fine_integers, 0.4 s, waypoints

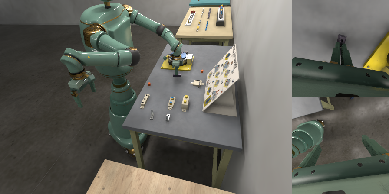R 163 -580 274, 0 0 -100, 0 -100 0, 110. L 482 48 58, 0 0 -100, -9 100 0, 5. Base. Camera 705 -1123 805, -30 71 -63, 94 32 -10
16273,-58014,27357,-31408,0,22,11000,48219,4760,5841,1401,-31376,45,490,0,0,0

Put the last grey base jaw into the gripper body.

16223,-57960,27388,-31418,0,9,11000,39845,14973,11748,775,-31393,70,0,-13,3,3
